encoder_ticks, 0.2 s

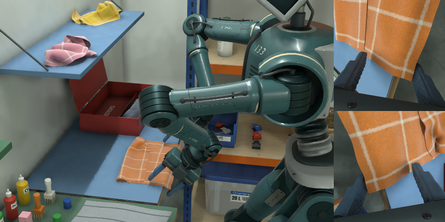R joints 91 25 -142 127 -161 72 43, 382 -137 3, 60 -1 -80, 80 0 60, 65. L joints 88 18 -141 125 -162 78 47, 382 109 1, 66 0 -75, -75 0 -66, 65. Torso joints 384. Base. Camera 156 1268 799, 16 -89 -42, -98 -18 0
3083,2327,435,3491,216,2872,2535,65,3053,2247,443,3467,199,2939,2585,65,384,0,0,2048

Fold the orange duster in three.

3076,2352,461,3500,222,2881,2501,53,3061,2259,450,3479,201,2938,2571,53,384,0,0,2048
